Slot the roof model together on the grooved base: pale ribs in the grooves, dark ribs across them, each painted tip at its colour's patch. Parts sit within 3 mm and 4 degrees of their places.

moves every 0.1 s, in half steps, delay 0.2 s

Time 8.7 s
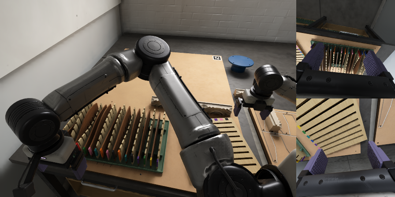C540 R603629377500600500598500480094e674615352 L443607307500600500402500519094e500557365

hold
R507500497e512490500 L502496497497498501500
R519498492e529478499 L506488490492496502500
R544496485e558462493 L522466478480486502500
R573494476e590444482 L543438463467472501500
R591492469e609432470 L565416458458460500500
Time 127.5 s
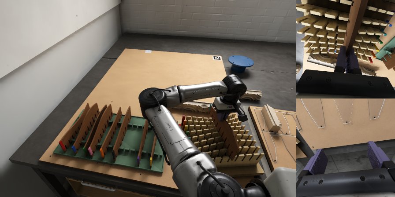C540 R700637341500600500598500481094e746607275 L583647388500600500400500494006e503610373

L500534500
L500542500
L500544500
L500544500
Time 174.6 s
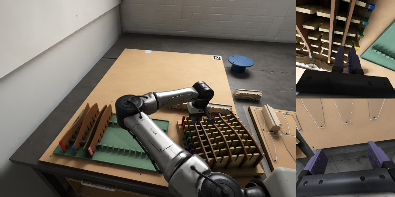C540 R700637341500600500598500481094e746608275 L555657395500600500401500486012e482608361

L389500503500424500500
L386500504500422500500e438494432
L386502504500422500500e445494432
L386500504500422500500e451496433
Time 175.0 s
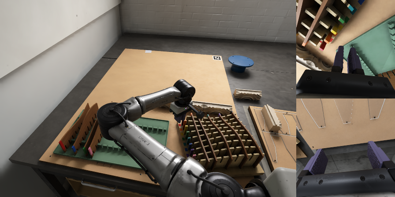C540 R700637341500600500598500481094e746608275 L533656396500600500420500440015e469608350

L384500503500422500500
L386500504500422500500
L386502504499422502500
L386500504499422502500
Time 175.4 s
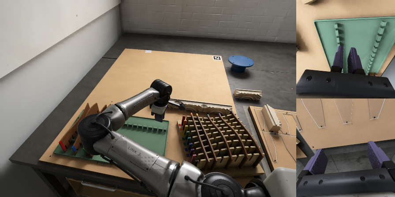C540 R700637341500600500598500480094e746608275 L509656397501600500467500406015e458607336

L385500505500422500500
L385500505500422500500
L386500504500422500500
L387498505501422503500
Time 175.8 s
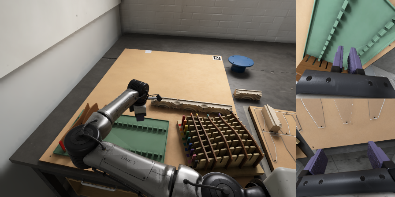C540 R700637341500600500598500481094e746608275 L485656398501600500524500403015e452607325

L386500504501422503500
L387500505500422500500
L387500505500424500500
L395500504502428501500
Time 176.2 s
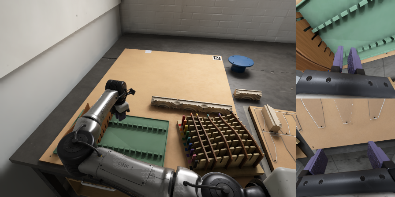C540 R700637341500600500598500481094e746608275 L460656399500600500573500432015e450607319

L407500503501436503500
L436500501499456502500
L467500504500478500500
L489502503502492501500
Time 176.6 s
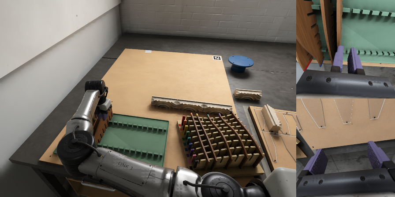C540 R700637341500600500598500481094e746608275 L439656400500600500597500476015e450608319

hold
L500500500
hold
hold
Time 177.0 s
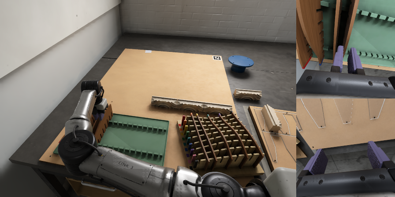C540 R700637341500600500598500481094e746608275 L437656400500600500598500482015e450608319

hold
L502506501
L500514500
L500530500
L500540500
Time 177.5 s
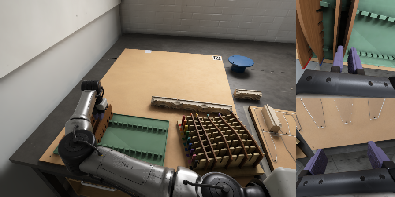C540 R700637341500600500598500481094e746608275 L437657400500600500598500482015e450608320

L501534498
L500520500
L500510500
hold
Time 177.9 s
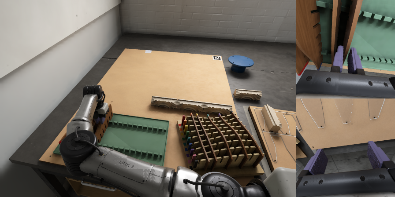C540 R700637341500600500598500481094e746608275 L437663400500600500598500482015e450609320

hold
L500498500500500500485
hold
hold
hold
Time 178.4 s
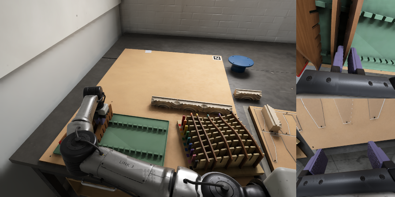C540 R700637341500600500598500481094e746608275 L437664400500600500598500482015e450609320

hold
hold
L500498500
L500488500
L500472500
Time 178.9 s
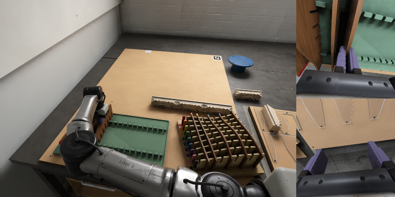C540 R700637341500600500598500481094e746608275 L437664400500600500598500482006e450609320

L500444500
L500418500
L499404502
L497408501
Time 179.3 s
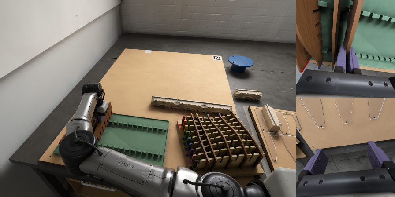C540 R700637341500600500598500481094e746608275 L437658400500600500598500481006e450608319

L500432500
L500458500e504488505
L500482500e502490504
hold
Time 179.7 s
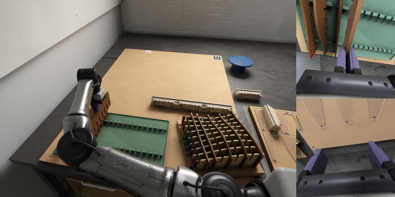C540 R700637341500600500598500481094e746608275 L436640400500600501598500482006e450606320

hold
hold
L512484500500504500500
L527468498500512500500
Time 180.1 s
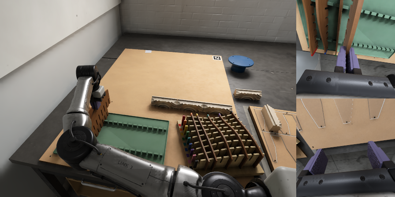C540 R700637341500600500598500481094e746607275 L436638400500600500598500482006e451604321

L560456494500530500500
L592454490500546500500
L618470489498556499500
L631488488498564499500
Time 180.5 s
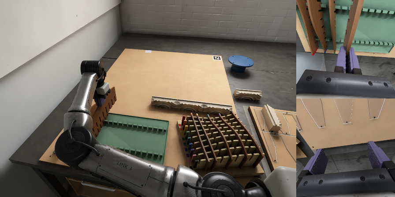C540 R700637341500600500598500481094e746607275 L445631399500600500594501467006e450604320

L635498488498566499500
L635500488499566497500
L637500486499566497500
L637500486500566500500
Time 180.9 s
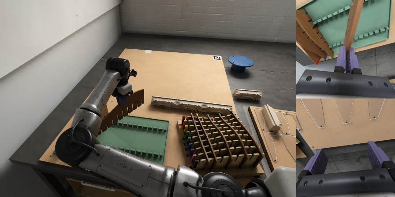C540 R700637341500600500598500481094e746607275 L472628396499600500570500429006e450604320

L637500489500566500500
Re502500501 L637502489498566499500e528480554
L637502486498566499500e536474561
L637498486499566497500e541482567
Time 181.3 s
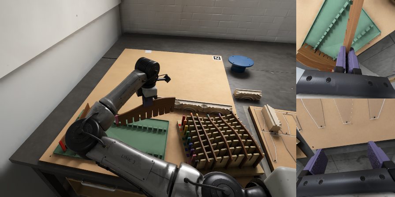C540 R700637341500600500598500481094e746607275 L501628393499600500529501404006e454604328

L637500486499566497500e552488576
L635500488500566500500e563488582
L635500488500566500500e570488582
L637500486498566499500e579490582
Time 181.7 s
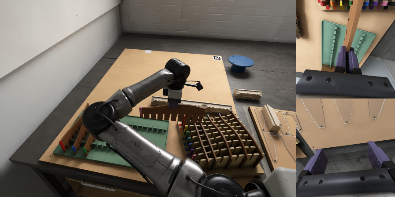C540 R700637341500600500598500480094e746608275 L529628390500600500481500402006e463600342

L637500486498566499500e591486581
L635500488501566498500
L635500488501566498500
L635498488500566500500
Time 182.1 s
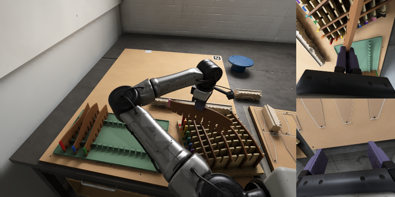C540 R700637341500600500598500481094e746608275 L558628387499600500438499422006e479597359

L634500487500564500500
L634500487498564499500
L624500488499560497500e614492536
L609500489501554498500
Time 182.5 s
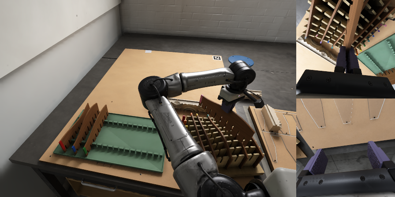C540 R700637341500600500598500480094e746608276 L586628384500600500409500460006e503596373

L574498493501536498500
L540500496500520500500
L513500498
L502500501500502500500
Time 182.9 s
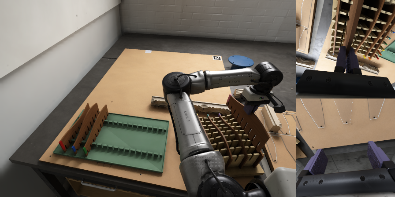C540 R700637341500600500598500481094e746608275 L606628382500600500400500492006e525595378

hold
hold
L500536500
L500574500
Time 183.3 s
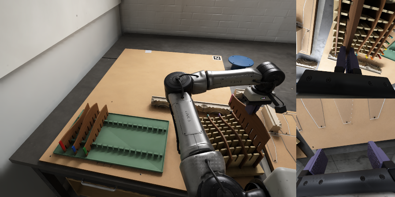C540 R700637341500600500598500481094e746608275 L607628382500600500400500494006e526595379

L500588500
L500574500
L500554500
L500538500
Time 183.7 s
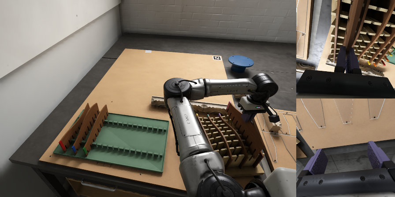C540 R700637341500600500598500481094e746608275 L607642382500600500400500494006e526602379

L500536500
L500542500
L500546500
L499544502
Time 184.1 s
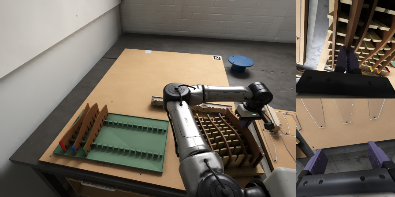C540 R700637341500600500598500481094e746608275 L607652382500600500400500494006e526608379

L500534500
L500520500
hold
hold
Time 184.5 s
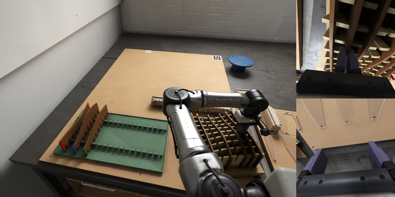C540 R700637341500600500598500481094e746608275 L607660382500600500400500494006e525613379

hold
L500500500500500500515
L500500500500500500506
hold
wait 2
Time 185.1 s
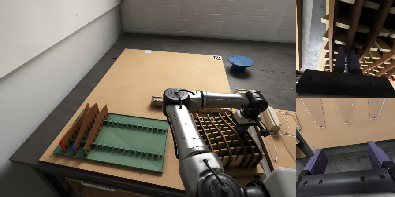C540 R700637341500600500598500481094e746608275 L607660382500600500400500494013e525613379

hold
hold
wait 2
L500486500
L500470500
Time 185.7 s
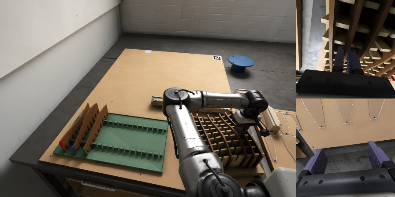C540 R700637341500600500598500481094e746608275 L607660382500600500400500494012e525613379

L499460502
L493462500500496500500
L471476501500486500500
L441490504500474500503
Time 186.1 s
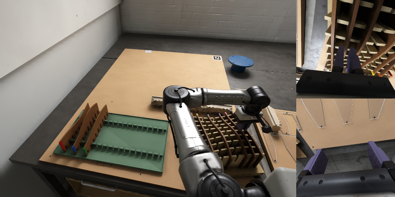C540 R700637341500600500598500481094e746608275 L607654382500600500400500494012e525611379

L405498506500458500500
L379500507500444500500e385494466
L368502507500438500500
L365500507497438501500
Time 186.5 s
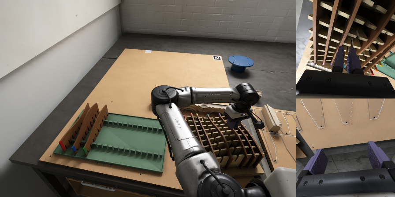C540 R700637341500600500598500481094e746608275 L592652383500600500405500470012e514609377

L365500507497438501500
L365500507500438500500
L365500507500438500500
L365500507499438502500e404490414
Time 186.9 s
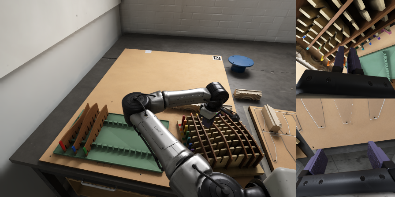C540 R700637341500600500598500481094e746608275 L563652385501600500428500431013e487609365

L365500507499438502500
L367500508500438500500
L365502507500436500500
L365500507499436502500
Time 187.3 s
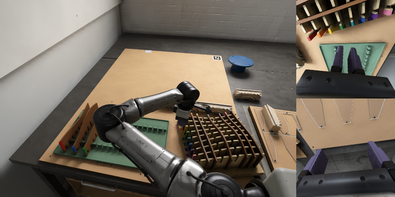C540 R700637341500600500598500481094e746608275 L535652387501600500466500406015e467608347

L365500507499438502500
L367500508501438503500
L365500507502438501500
L367500508500438500500
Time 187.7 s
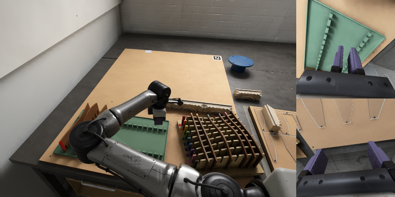C540 R700637341500600500598500481094e746608275 L506652389501600500512500401015e454608329

L365500507500438500500
L365500507499438502500
L367500508501438503500
L366502510501436503500
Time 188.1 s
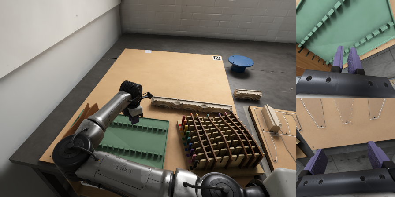C540 R700637341500600500598500481094e746608275 L477652390501600500555499416015e449607315

L366512510502438501500
L367522508500438500500
L377528507499442502500
L393530508501450503500
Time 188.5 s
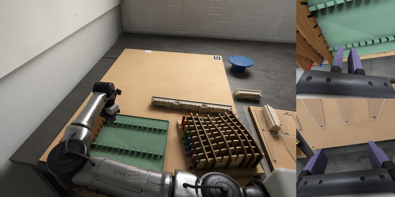C540 R700637341500600500598500481094e746608275 L449654392501600500587499450015e447607311

L426524507501466503500
L460516504502482501500
L486508503502492501500
L498504503
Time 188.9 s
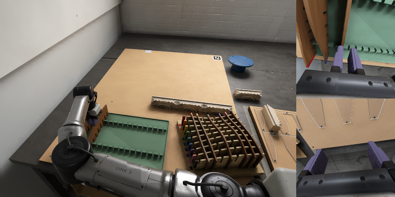C540 R700637341500600500598500480094e746608276 L429659393500600500598500480015e448608314

hold
hold
hold
hold
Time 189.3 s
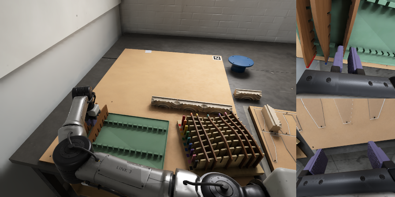C540 R700637341500600500598500481094e746608276 L428660394500600500598500482015e448608315

L500506500
L500516500
L500534500
L501544498
L501538498
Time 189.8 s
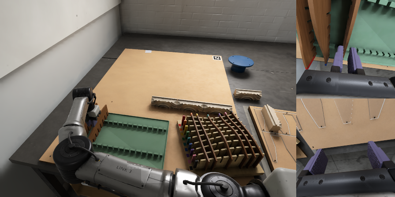C540 R700637341500600500598500481094e746608276 L428662394500600501598500482015e448609315

L500524500
hold
hold
L500500500
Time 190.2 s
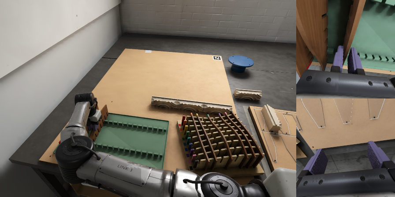C540 R700637341500600500598500481094e746608276 L428669394500600500598500482015e449610316

L500500500500500500485
hold
hold
hold
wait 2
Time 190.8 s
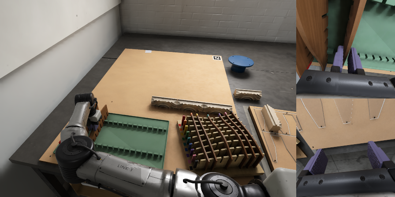C540 R700637341500600500598500481094e746608276 L428669394500600500598500482010e449610316

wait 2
L500494500
L500482500
L500458500
L498430499
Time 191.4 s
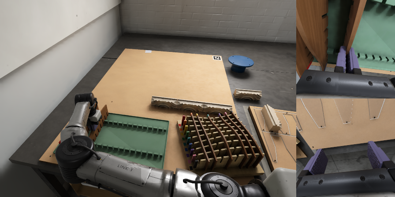C540 R700637341500600500598500481094e746608276 L428669394500600500598500482006e449610316

L498424499
L499444502
L502472501
L502490501
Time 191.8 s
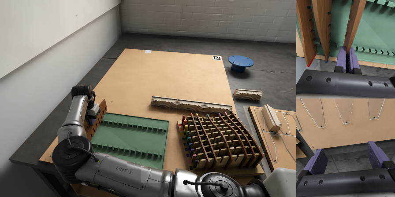C540 R700637341500600500598500481094e746608276 L428656394500600501598500482006e448608314

hold
hold
L509484501500506500500
L526464499500516500500
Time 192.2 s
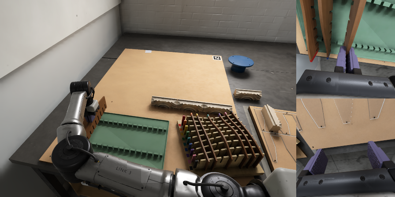C540 R700637341500600500598500481094e746608276 L428653394500600500598500482006e448608314

L564428499500536500500
L597400498500554500500
L620404498500568500500
L633430496498574499500
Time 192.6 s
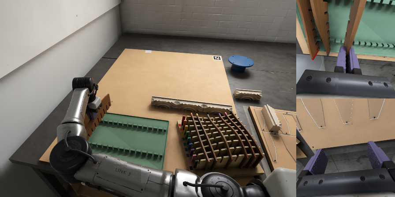C540 R700637341500600500598500481094e746608276 L434645393500600500595500469006e448607313

L640462496498578499500
L640486496498580499500
L640498496498580499500
L642500497499580497500
